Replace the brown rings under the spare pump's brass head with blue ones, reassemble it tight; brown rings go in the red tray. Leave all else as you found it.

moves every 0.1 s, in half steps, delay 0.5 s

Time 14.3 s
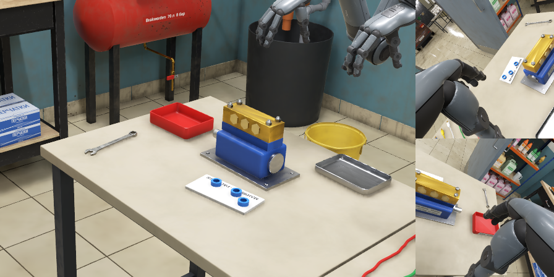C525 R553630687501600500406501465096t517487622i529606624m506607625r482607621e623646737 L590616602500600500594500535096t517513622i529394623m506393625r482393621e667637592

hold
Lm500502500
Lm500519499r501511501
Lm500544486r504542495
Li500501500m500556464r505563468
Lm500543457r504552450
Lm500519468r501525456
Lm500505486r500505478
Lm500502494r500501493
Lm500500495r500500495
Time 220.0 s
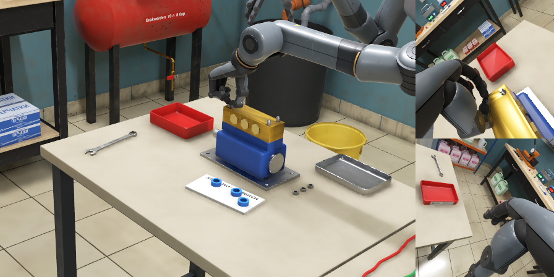C525 R546630732501600500400501501096t517487622i529606623m506607625r482607621e629646753 L517660642501600500576499435001t517467607i525442609m506457571r487459564e608608579

L501500502498482501500t500502500i500497500
L499502498500538500500t500503500i500497500
L497500499500580500500t500503500i500495500m500500501r500500501
L497500499500598500500m500500502
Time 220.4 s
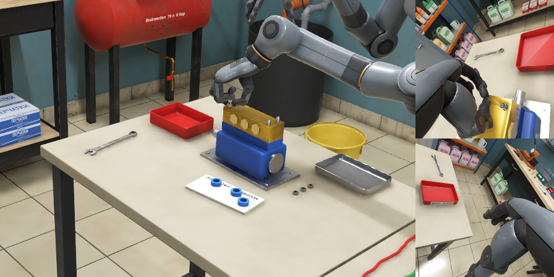C525 R546630732501600500400501501096t517487622i529606623m506607625r482607621e630646753 L517660642501600500600499494001t517467607i525442609m506457570r487459563e613621585

L497498502503602501500r500500502
L498498504503602501500m500500502
L497496502502600499500t501498501i500503500m500500502r500500502
L497496502502602499500t501496501i500505500
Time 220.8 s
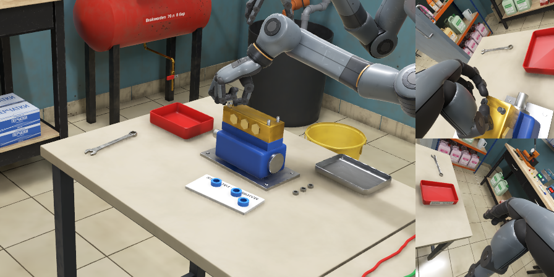C525 R546630732501600500400501501096t517487622i529606623m506607625r482607621e630646753 L517661642500600500600500509004t517469607i525440609m506457571r487459564e613624588

L498496504503602501500i500505500
L500496504503602501500t500497500i499505500
L500496504503596501500t500498500
L500496504502562499500t500502499i500501499
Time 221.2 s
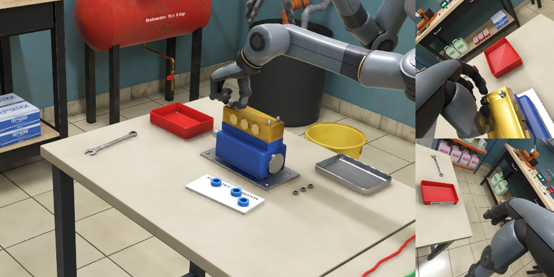C525 R546630732500600500400500501096t517487622i529606623m506607625r482607621e630646753 L517661642501600499574499433008t517471607i526436609m506457574r487459565e611612579

L501498502502516499500t501496497i500507495m500500499r500500499
L502500499500462500500t502488493i499513491m500500497r500500497
L501500495499420498500t501488495i499511494
L501500495499402498500t502490496i499509495m500500497r500500497
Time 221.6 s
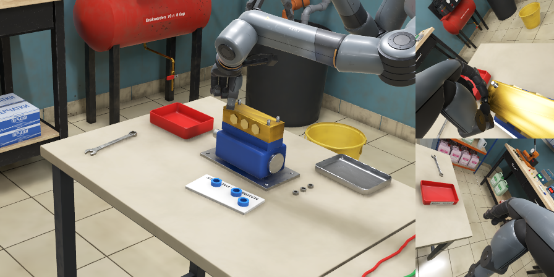C525 R546630732500600500400500501096t517487622i529606623m506607625r482607621e630646753 L516661643500600499509499400002t517467608i525440610m506457575r487459566e599606584

L501500495500400500500t504488495i499511494m500500497r500500497
L502502496501402502500t505489494i499512493m500500497
L503502498501404502500t505486493i499514492m500500497r500500497
L504502500500402500500i499515492m500500497r500500497
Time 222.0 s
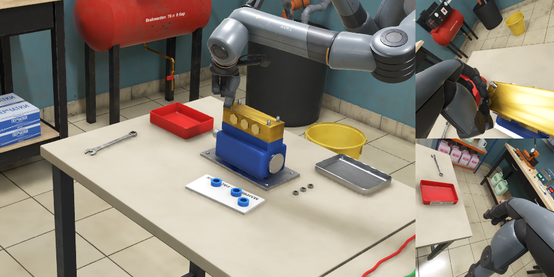C525 R546630732501600500400501501096t517487622i529606623m506607625r482607621e630646753 L516660643500600499511499401001t516467607i525443608m506457573r487459565e596605587

L504502500500400500500t504487494i499513493
L504502500500398500500t502495497i500506497m500500501r500500501
L505502501499400503500t500500499i500499500r500500502
L504502502499430503500t500501500i500498500
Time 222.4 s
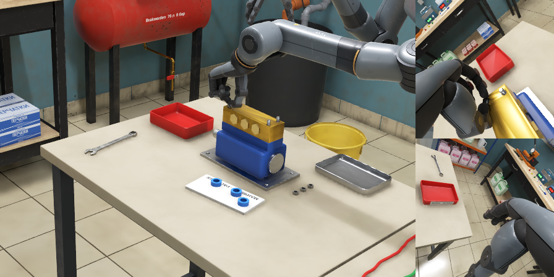C525 R546630732501600500400501501096t517487622i529606623m506607625r482607621e630646753 L516660642501600499574499433000t516466607i525443608m506456569r487459561e608607578

L503502501500470500500t500502500i500497500
L500500500500492500500t500503500i500497499
Lt500505500i500496500
L500500500t501503500i500496500m500500503r500500503
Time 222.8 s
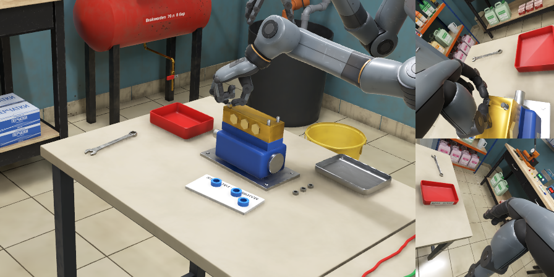C525 R546630732501600500400501501096t517487622i529606623m506607625r482607621e630646753 L517660642501600500600499500000t515466607i525443609m506457568r487459560e612617583

Li500497501m500500504r500501504
L500500500500504500500t501501501m500500505r500501504
L500500500500534500500t501501501r500500503
L498500501500574500500
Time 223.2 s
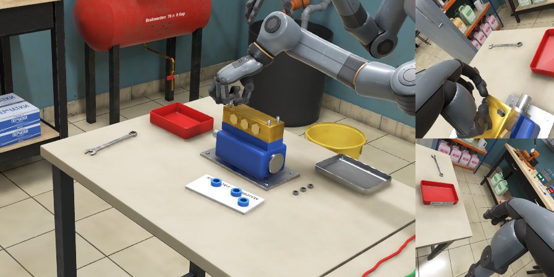C525 R546630732501600500400501501096t517487622i529606623m506607625r482607621e630646753 L517660642500600500597500523003t515468607i525440608m506456569r487459561e611623588

L498500501500596500500t501500500
L498498501502600499500
L497498502502600499500m500500501
L495498503503598501500t500499500i500501500
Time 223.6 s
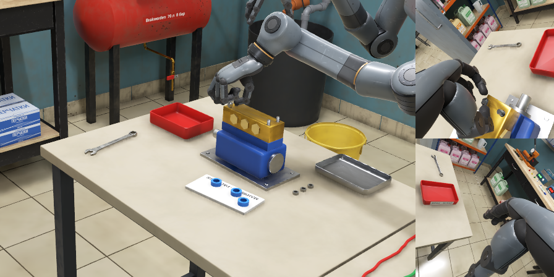C525 R546630732501600500400501501096t517487622i529606623m506607625r482607621e630646753 L517660642500600500598500518008t516471607i525437609m506457573r487460565e611623588

L497498502503598501500t500495500i500505500
L499498503503596501500
L500496504503598501500i500505500
L500496504502600499500t500498500i500500499
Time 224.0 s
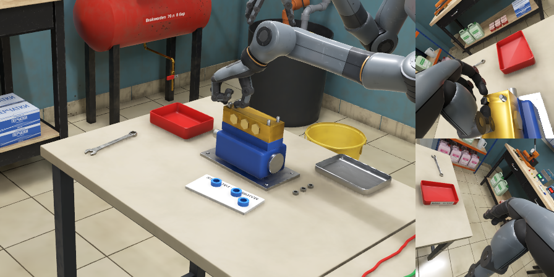C525 R547630732500600500400500501096t517487622i529606623m506607625r482607621e630646753 L517661642501600499587499451008t517471608i525437609m506457574r487460566e612613579

L500498504502576499500t501499498i500505497m500500499
L500498504502538499500t501492495i499511493m500500497r500500498
L503500501499484498500t501491495r500500497
L500500496497432499500t501488495i499511495m500500497
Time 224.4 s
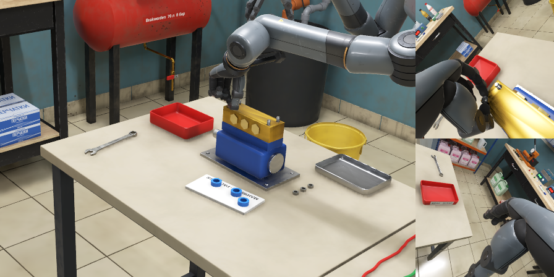C525 R546630732500600500400500501096t517487622i529606623m506607625r482607621e630646753 L516661642500600499533499406003t517467608i525440609m506457575r487459566e603604580

L501500495498406501500t502487495m500500497r500500497
L501500495500402500500t503487494i499512494m500500497r500500497
L502502496500404500500t503487493i499513493m500500497e557526470
L502502499500402500500t504486493i499513492m500500497r500500497e553548491
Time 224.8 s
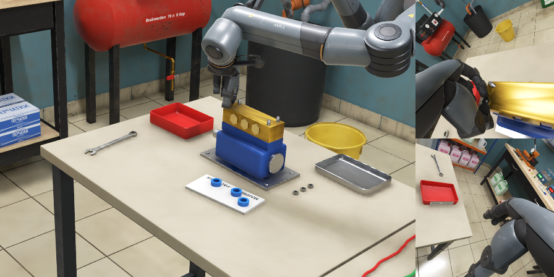C525 R546630732501600500400501501096t517487622i529606623m506607625r482607621e630646753 L516661643500600500492500400002t517468607i525442608m506456573r487459565e593603589

L503502498501402502500t504486492i499514492m500500497
L503502498501400502500t504485492i499514491m500500497r500499498
L504502500500398500500t502491496i499508496m500500499
L504502500500398500500t500499500i500501500m500500502r500500501
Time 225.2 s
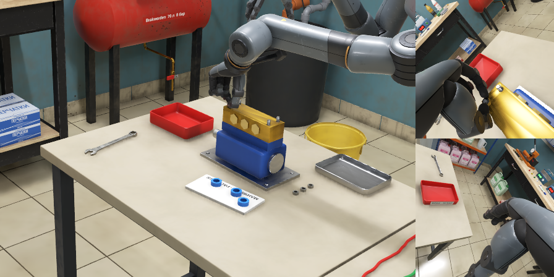C525 R547630732501600500400501501096t517487622i529606623m506607625r482607621e630646753 L516660642501600499555499416001t516467608i525442609m506456570r487459561e603604579

L503500501498416501500t500501500i500499500
L503500501498456501500t500502500i500498500
L501502502500504500500t500503500i500497500
L497502499500556500500t500504500i500497500
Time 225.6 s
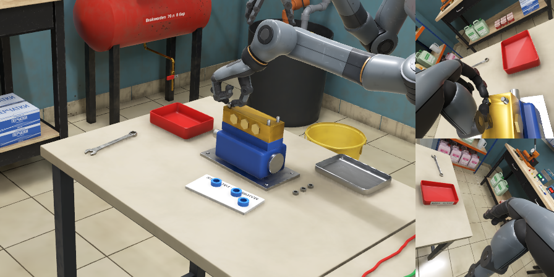C525 R546630732501600500400501501096t517487622i529606623m506607625r482607621e630646753 L517660642501600500597499474001t516467608i525442609m506456566r487459559e612614580

L497500499500588500500t500504500i500496500
L498498501503600501500m500500501r500500501
L497496502503602501500t501501500m500500503r500501504
L497498502503598501500i500499500m500500505r500501505
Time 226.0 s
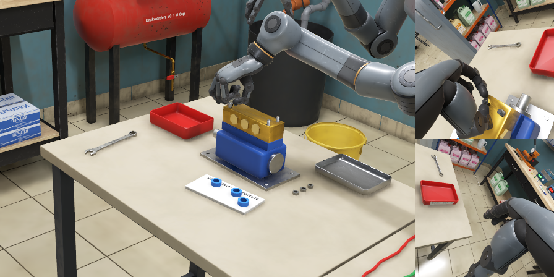C525 R546630732501600500400501501096t517487622i529606623m506607625r482607621e630646753 L517660642500600500598500520003t516468608i525441609m506456568r487459560e611623589

L497498502503596501500t502496500i500505500m500500506r500500506
L498498504502598499500t501495500
L499496505502602499500
L499496505503604501500i500499500
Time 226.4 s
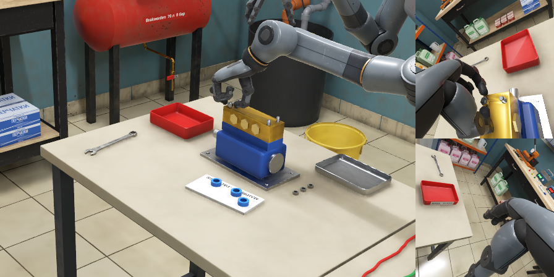C525 R547630732500600500400500501096t517487622i529606623m506607625r482607621e630646753 L517661642501600499590499457009t516472608i525437609m506456569r487459560e612615580

L500496504503586501500t500498500i500499500
L502496503502550499500t500498500
L501498502499500498500t501497498i500506498m500500499r500500499
L502500499499446498500t502490494i499512493m500500497r500500497
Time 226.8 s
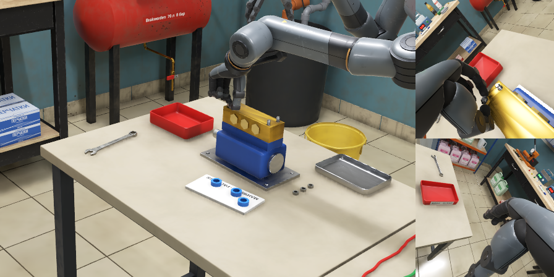C525 R546630732500600500400500501096t517487622i529606623m506607625r482607621e630646753 L516661642501600499539499408003t517468608i525440609m506457575r487460567e604605579

L501500497500412500500t502486492i499515491
L502500496498402501500i499512492m500500497r500500497
L503500498500402500500t503485493i499514492m500500497r500500497e560518464
L503500498500402500500i499515491m500500497r500500497e556542485
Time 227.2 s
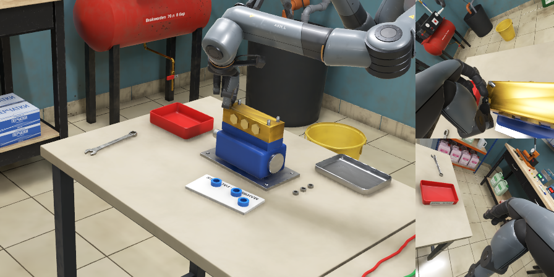C525 R546630732501600500400501501096t517487622i529606623m506607625r482607621e630646753 L516660643500600500491500400002t517467608i525440609m506456575r487459567e593604589

L502500499501400502500t504484492m500500497r500500497
L503500501501398502500t504483491i498517490m500500497r500500497
L503500501501398502500t503488495i499512494m500500499r500500499
L503500501500398500500t501497499i500503499m500500501r500500501
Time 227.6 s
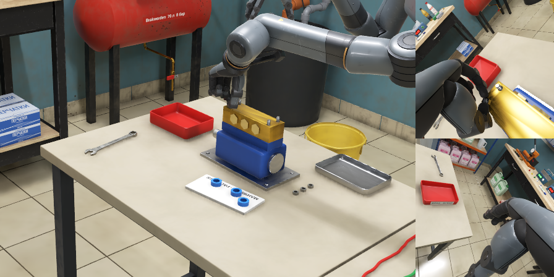C525 R547630732501600500400501501096t517487622i529606623m506607625r482607621e630646753 L516660642501600499551499414000t516466607i525442608m506456572r487459564e603605580

L503500501498410501500t500501500i500499500m500500502r500500502
L503500501498446501500t500502499i500498499
L501500502500480500500t500503499i500497499
Lt500503500i500496500
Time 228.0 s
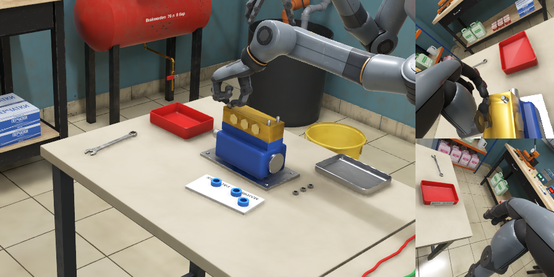C525 R547630732501600500400501501096t517487622i529606623m506607625r482607621e629646753 L517660642501600500596499471000t516466607i525443609m506456568r487459560e612614580

Lt501504500i501495500m500500502r500500502
L500500500m500500503r500500503
Li500498500m500500504r500500504
L500500500498512501500
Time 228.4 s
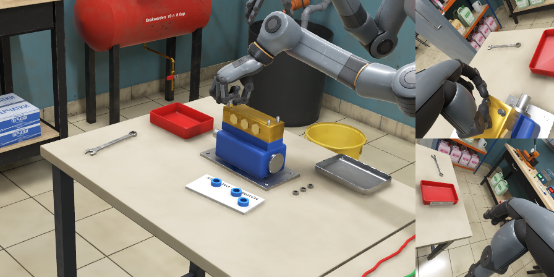C525 R546630732501600500400501501096t517487622i529606623m506607625r482607621e629646753 L517660642500600500598500522001t516467607i525442609m506456570r487459562e612624589

L498500501500550500500t501500501m500500502r500500502
L498502501500584500500
L497500499500600500500
L498498501503602501500
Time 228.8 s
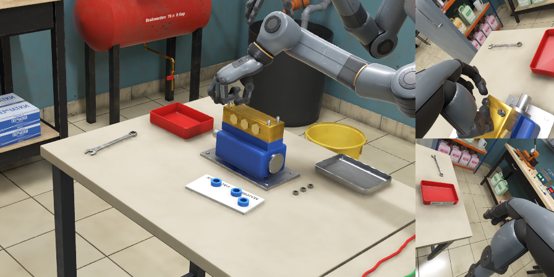C525 R546630732501600500400501501096t517487622i529606623m506607625r482607621e629646753 L517660642500600500597500522008t516471607i525437608m506456572r487459564e611624590

L497498502503600501500
L497498502502596499500t500497500i500503500
L497496502502598499500t500496500i500505500
L499498503503602501500t500496500
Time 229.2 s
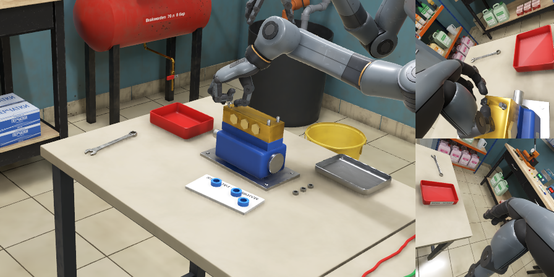C525 R546630732501600500400501501096t517487622i529606623m506607625r482607621e630646753 L517661642501600499598499479008t517471608i525436609m506456574r487459566e613620584

L500498504503602501500t500497500i500505500
L501496506502594499500t500498500i500499500
L502498503502558499500t500498498i499504498
L501500502502510499500t501491495i499510494m500500497r500500497
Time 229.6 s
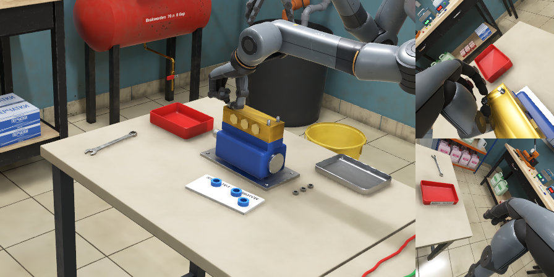C525 R546630732500600500400500501096t517487622i529606623m506607625r482607621e630646753 L516661642501600499559499419006t517470608i525438609m506456575r487459566e608607578

L502500499499456498500
L502500496497416499500t502489495i499511495m500500497r500500497
L501500495500402500500m500500497r500500497
L502500496500402500500t503487494i499512494m500500497r500500497
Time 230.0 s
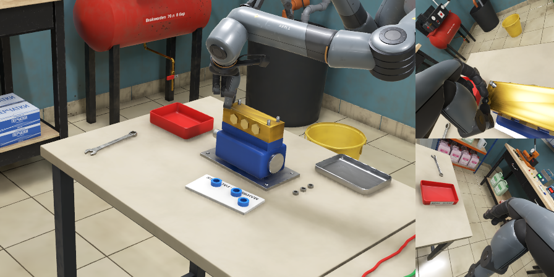C525 R546630732500600500400500501096t517487622i529606623m506607625r482607621e630646753 L516660643499600500499500400002t517467608i525441609m506456575r487459566e595604587

L502502496500402500500t504487493i499512493m500500497
L503502498500404500500t504486492i499513492m500500497r500500497e541534491
L503502498500402500500t504485492m500500497
L504500500500400500500t503488494i499511494
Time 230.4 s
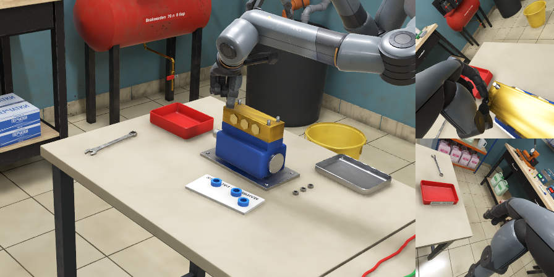C525 R546630732501600500400501501096t517487622i529606623m506607625r482607621e630646753 L516660643500600499531499405001t516467608i525442609m506456571r487459563e599605584

L504500500499398503500t502495498i500504498m500500501r500500501
L504500500499402503500t501501500i500499500
L503500501500436500500t501502500
L501500502500476500500t500503500i500498500r500500501
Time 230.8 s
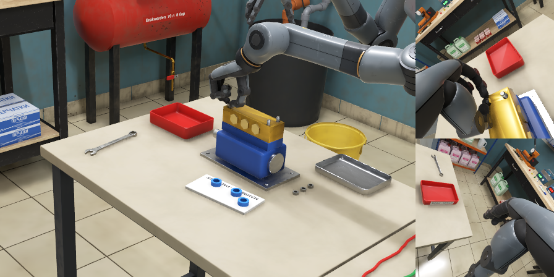C525 R546630732501600500400501501096t517487622i529606623m506607625r482607621e629646753 L517660642501600500586499449001t516467608i525442609m506456567r487459560e610608578

L498502501498530501500t500503500i500497500
L498502501500576500500t500504500i500496500
L499498498500598500500
L497498499501602502500i500497500m500500502r500500501
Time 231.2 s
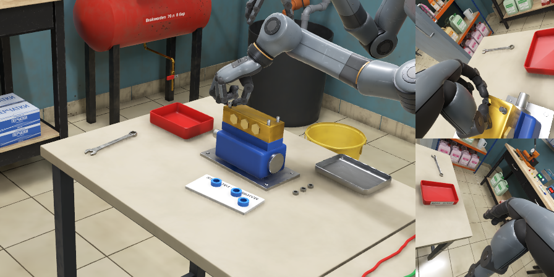C525 R546630732501600500400501501096t517487622i529606623m506607625r482607621e629646753 L517660642500600501599500517001t515467608i525442609m506456568r487459560e611620585

L497498502503600501500t501500500m500500504r500500503
L497498502502598499500t502498500i500502500m500500507r500500506
L497498502502598499500t502495500i500505500
L498498504503598501500t501495500r500500503
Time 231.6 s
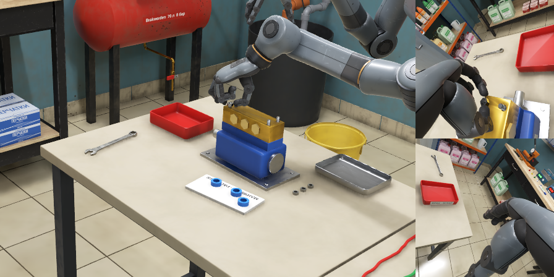C525 R546630732501600500400501501096t517487622i529606623m506607625r482607621e629646753 L517661642501600500599499485007t515471608i525438609m506456568r487459561e612619583

L498496504503598501500i499505500
L500494504503600501500t500501500i500500499
L500496504502572499500t501498498i500505497m500500499r500500499
L499498503502532499500t501491494i499511493m500500497r500500497
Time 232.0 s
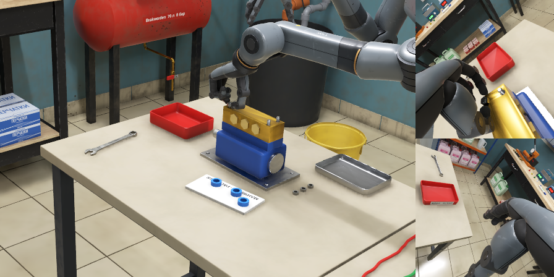C525 R546630732500600500400500501096t517487622i529606623m506607625r482607621e629646753 L517661642501600499563498422007t517471608i525438609m506457573r487460565e608606577

L502500499500478500500t502485492i499515491
L501500495497428499500t501489495i499509495m500500497r500500497
L501500495497404499500t502494497i500506497m500500497r500500497
L501502495500402500500t502493497i499507496m500500497
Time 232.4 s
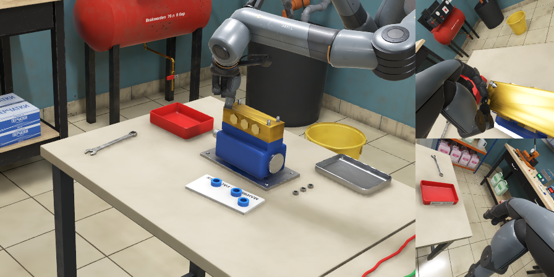C525 R546630732501600500400501501096t517487622i529606623m506607625r482607621e629646753 L516660643500600500497500400003t517468608i525441609m506456575r487460566e596603586

L502502496500404500500t502490495i499510494m500500497r500500497e558526472
L503500498500402500500t503488494i499511493m500500497r500500497
L503500498501402502500t503486493i499514491m500500497e541554506
L504500500501400502500t504485492m500500497r500499497
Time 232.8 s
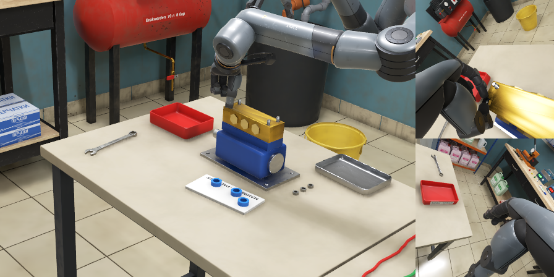C525 R546630732501600500400501501096t517487622i529606623m506607625r482607621e629646753 L516660643500600499524499403001t516467607i525443608m506456572r487459563e598603584

L504500500501398502500t502492497i500508496m500500499r500500499
L505500501501396502500t500501500i500501500m500500502r500500501
L504500502501420502500i500499500
L502500503498458501500t500502500i500498500
